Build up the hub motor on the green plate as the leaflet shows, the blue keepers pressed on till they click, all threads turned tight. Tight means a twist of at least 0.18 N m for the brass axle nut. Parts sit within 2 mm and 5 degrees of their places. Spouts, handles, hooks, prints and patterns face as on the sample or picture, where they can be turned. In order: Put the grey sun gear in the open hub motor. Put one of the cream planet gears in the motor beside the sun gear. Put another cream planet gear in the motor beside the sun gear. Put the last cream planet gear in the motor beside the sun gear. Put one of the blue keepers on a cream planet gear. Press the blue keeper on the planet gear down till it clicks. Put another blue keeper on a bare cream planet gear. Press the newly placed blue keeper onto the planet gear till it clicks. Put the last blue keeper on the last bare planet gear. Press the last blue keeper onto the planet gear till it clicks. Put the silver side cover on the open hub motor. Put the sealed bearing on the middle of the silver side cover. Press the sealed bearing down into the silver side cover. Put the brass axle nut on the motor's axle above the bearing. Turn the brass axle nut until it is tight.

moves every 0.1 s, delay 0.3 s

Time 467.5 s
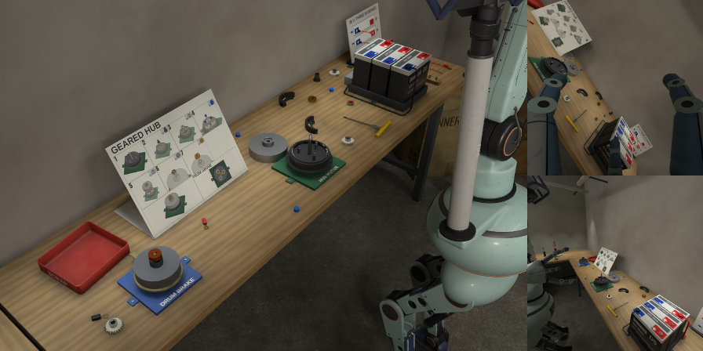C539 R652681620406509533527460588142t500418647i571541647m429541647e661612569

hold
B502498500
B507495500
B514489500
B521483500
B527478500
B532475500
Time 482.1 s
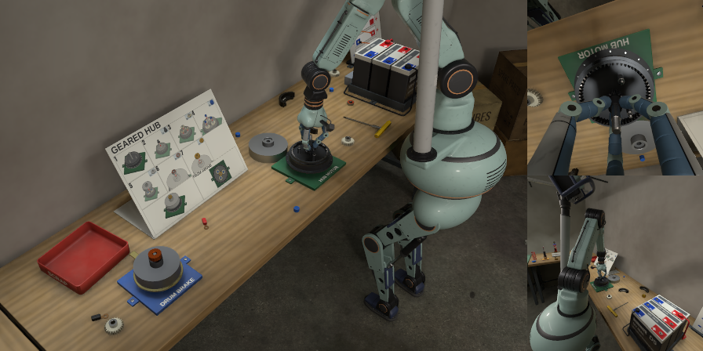C539 R536758609497600498400497491014t500485646i513507646m487508646e588627625

R500500500500499500500t500507497i490494495m509494496
Rt500502499i497498499m503498499
Rt500499500i501500500m499501500
Rt500497500i503501500m497502500
Rt500495500i504502500m496502500
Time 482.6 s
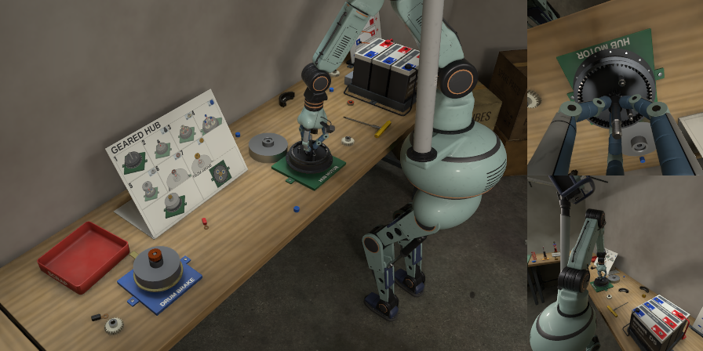C539 R536759609497600498400497491014t500485646i513508646m487508646e587627625

hold
Ri503502500
R500499500t500498500m498501500
R500493500i502501500
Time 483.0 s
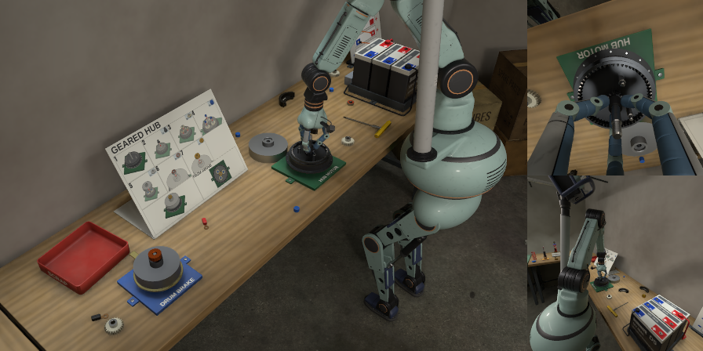C539 R536759609497600498400497491022t500481646i516509646m483510646e587627625

R500486500
R500476500
R500469500
R499466500
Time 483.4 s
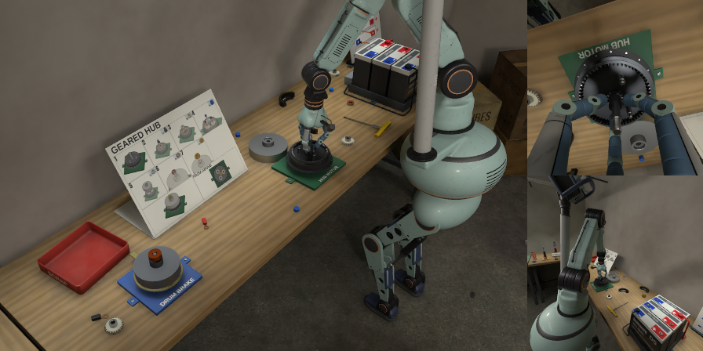C539 R536758609497600498400497491027t500478646i519511646m481511646e588627625

R499467501t500498500i501501500m499501500
R500474506499501502500
R501480512499503505500
R502485522498505508500
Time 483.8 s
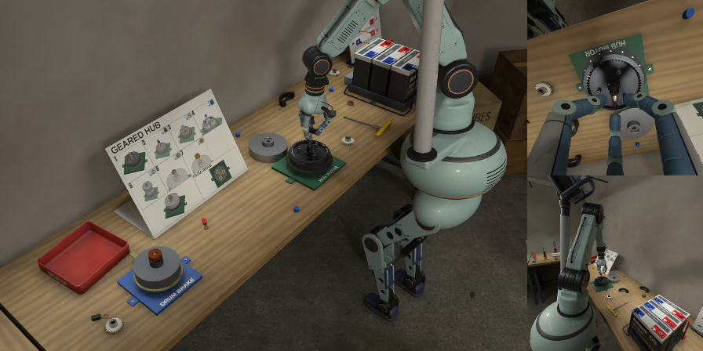C539 R535743609497600498401497491028t500478646i519511647m481511646e596621626

R503489530497508512500
R504492537498510513500
R504494541499511513500
R505497543500512513500
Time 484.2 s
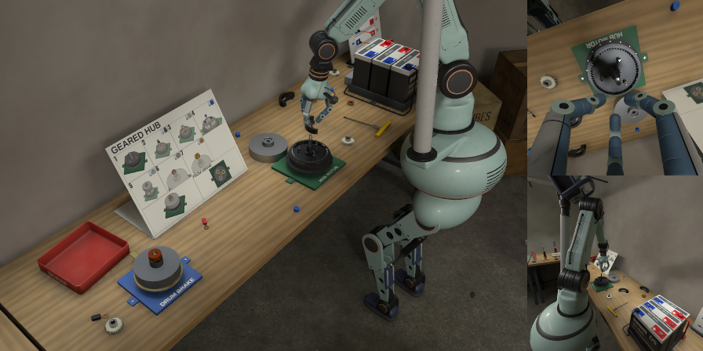C539 R536736614489599496401489495031t500476646i520512647m480512646e605616630

R505498544502512512500
R505499545503513509500
R506500546503513508500
R506501546503513507500
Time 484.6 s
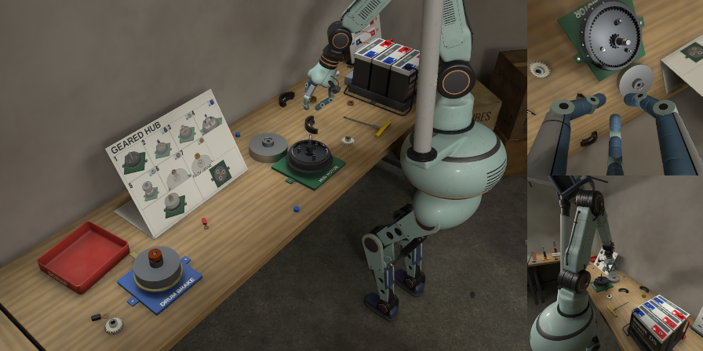C539 R536733634467594498406468514031t500476646i520512647m480512646e617612635

R507502546502513505500
R507502547502513503500
R508503549502513501500
R509504550501513500500
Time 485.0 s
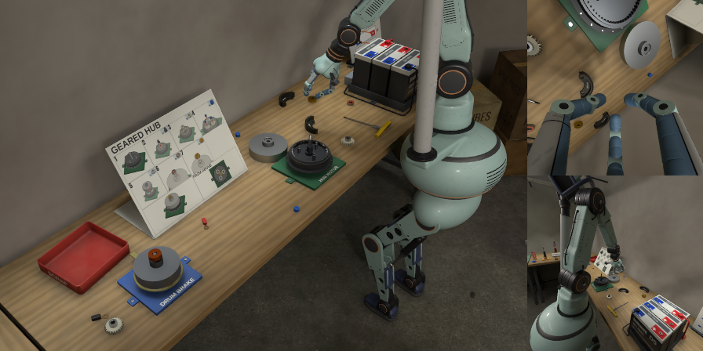C539 R538733652457590507414457528031t500476646i520512647m480512646e621612637

R510504550501513499500
R510504550501513499500
R510505549501512499500
R511506549501512499500
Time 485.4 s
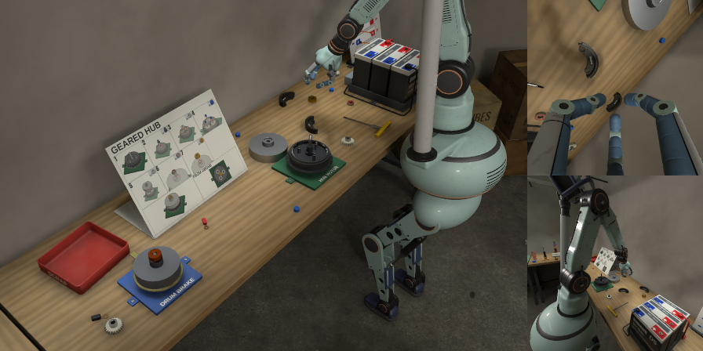C539 R541734675457589518424454546031t500476646i520512647m480512646e619613641

R513507549500512499500
R514507550500511500500
R513507549501511500500
R514508548500511498500
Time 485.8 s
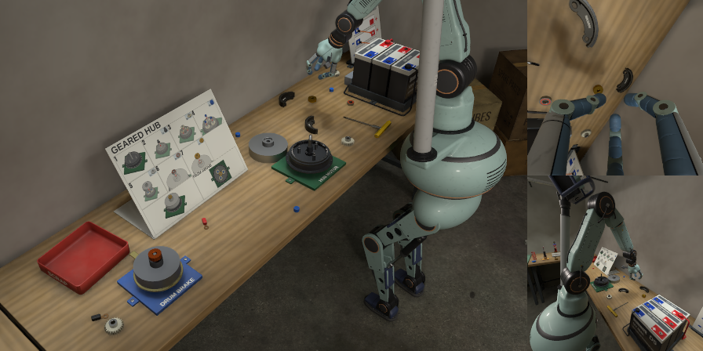C539 R544736694462589525431455557031t500476646i520512647m480512646e616615648

R515508548499510497500
R515509547498510497500
R516510547497510496500
R516510546495509495500
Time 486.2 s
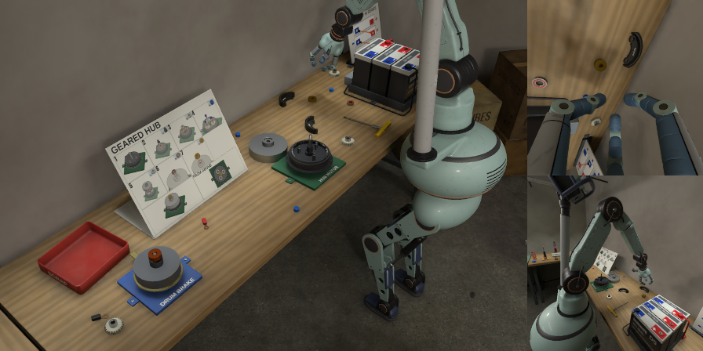C539 R549739715467590530441456568031t500476646i520512647m480512646e612620657

R516511545494508494500
R516512544493508494500
R516513544492508494500
R517515543490508494500
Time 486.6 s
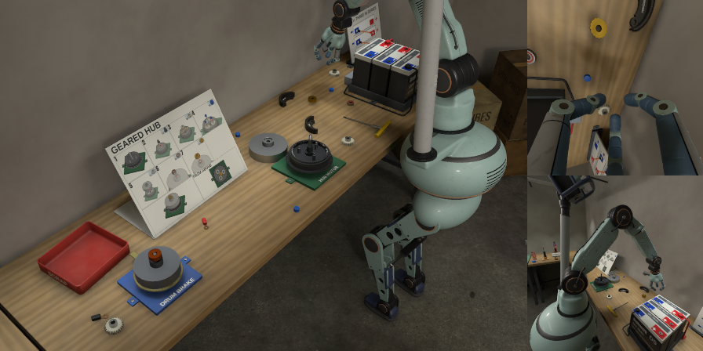C539 R556743736477593529449463578031t500476646i520512647m480512646e609627669

R517517540489507494500
R516519537489506494500
R514520533490505495500
R510521525492504496500
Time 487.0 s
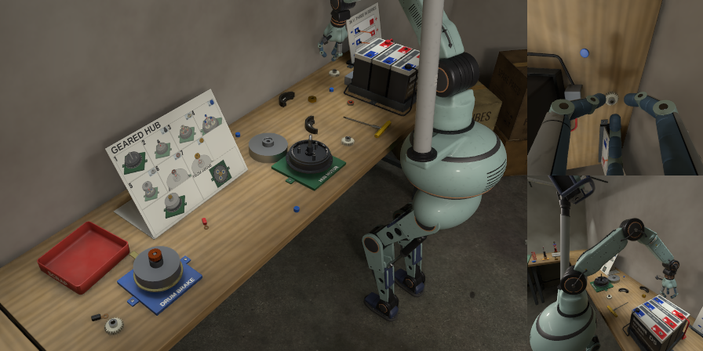C539 R564750758491598516457482589031t500476646i520512647m480512646e606640683

R507519517495503497500
R504515509
R502510504499500500500
R500505501
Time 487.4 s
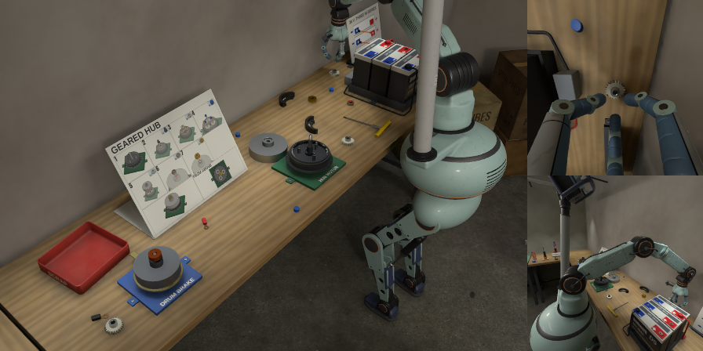C539 R569759770499600502463498593031t500476646i520512647m480512646e605659698

hold
hold
hold
hold
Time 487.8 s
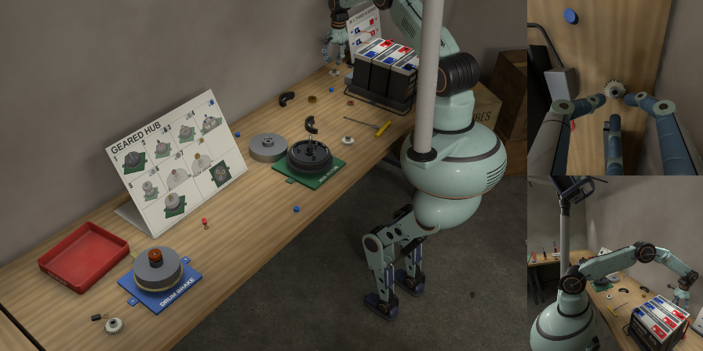C539 R570763772500600500463500593031t500476646i520512647m480512646e605666701

R500505500
R501511500
R501517500
R500520500
R500518500
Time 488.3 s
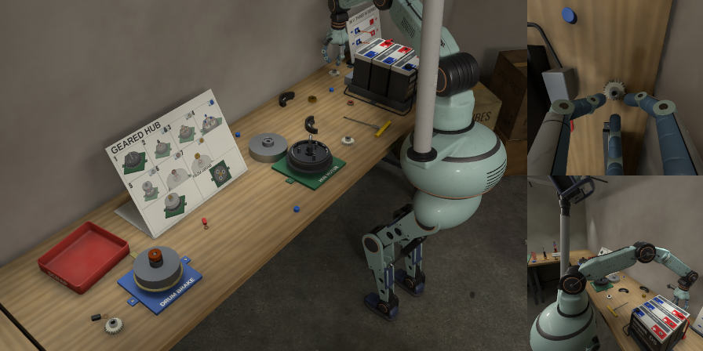C539 R570764772500600500463500593031t500476646i520512647m480512646e605666701

R500513499t500504500i496497500m504498500
R500509500
R500507500t500504500i496497500m504498500
Rt500504500i495497500m504497500
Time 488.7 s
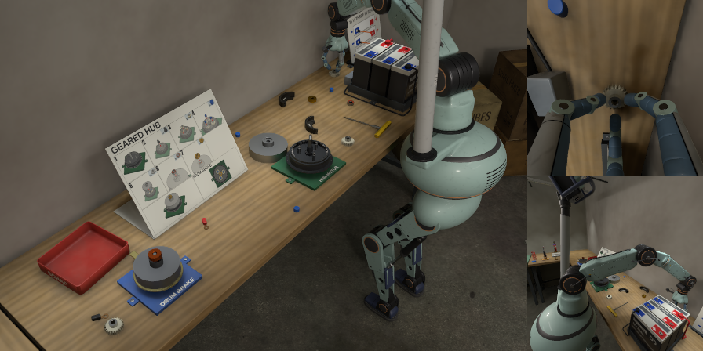C539 R570772772500600500463500593031t500476646i520512647m480512646e604670703

R500501500500500499500t500504500
Rt500501500i498499499m501499499
Rt500505498i493496496m508496496
Rt500510495i487493492m514492492
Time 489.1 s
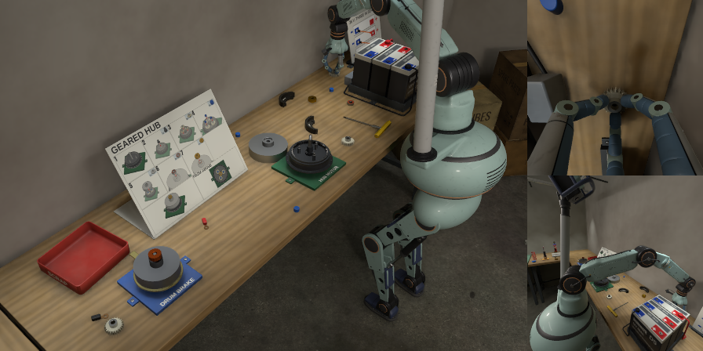C539 R570774772500600500463500593019t500482646i515508647m485509647e604672703

Rt500513493i484491490m517490490
R500499500t500512494i485492491
R500494500
R500488500
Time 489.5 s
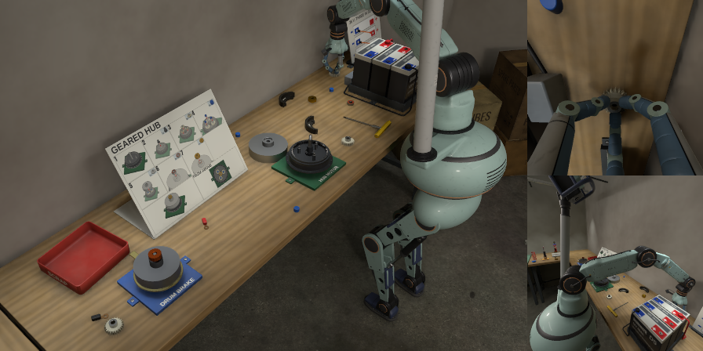C539 R570775772501600500463500593015t500483646i513507645m487508646e604672703

R500479500501501501500
R501470500502501501500
R503461499504500501500
R504456498506500502500
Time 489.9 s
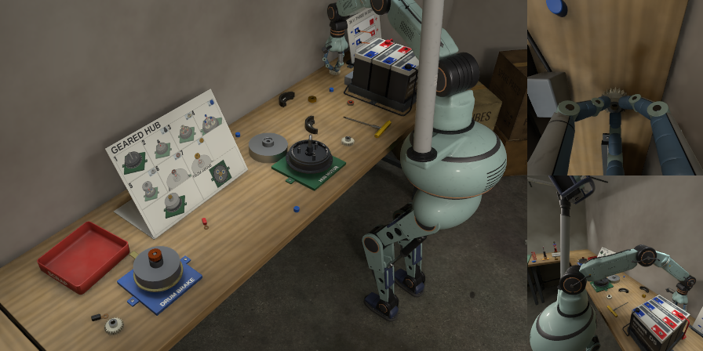C539 R570772772501600500463500593015t500484645i513507645m487508645e604671703

R505455497509500503500
R507457497511501504500
R510459496513501505500
R512462495515501506500
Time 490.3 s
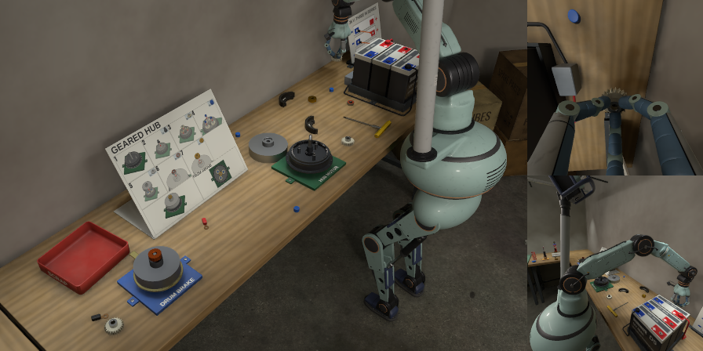C539 R571756772498600506464493593015t500484645i513507645m487508645e606657698

R513467494516501506500
R514470494516501505500
R516473494515501505500
R519474493515501505500
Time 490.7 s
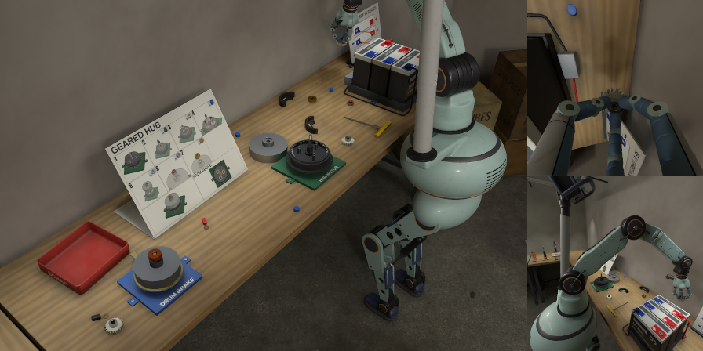C539 R575738771490596526467472590015t500484645i513507645m487508645e613637685

R523476491513502504500
R526479491510503503500
R525484492506503501500
R521490493502502499500
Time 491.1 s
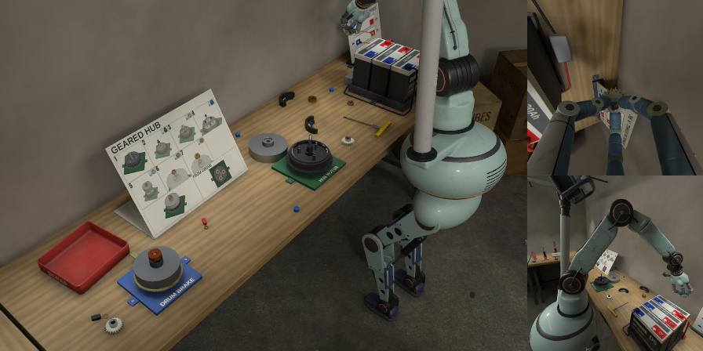C539 R583724768482584550473446580015t500484645i513507645m487508645e620624672

R515494496
R509497498500501499500
R505499499
hold
